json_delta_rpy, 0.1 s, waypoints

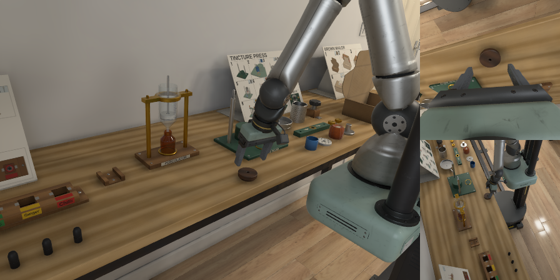R 313 218 919, 27 -5 -96, 17 98 0, 80. Camera -243 859 1353, 69 -59 -42, -63 -77 6

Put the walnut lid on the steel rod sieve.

{"arm": {"position": {"x": 4.0, "y": 0.4, "z": -24.0}, "rotation": {"roll": 0.2, "pitch": -0.1, "yaw": 0.3}}}
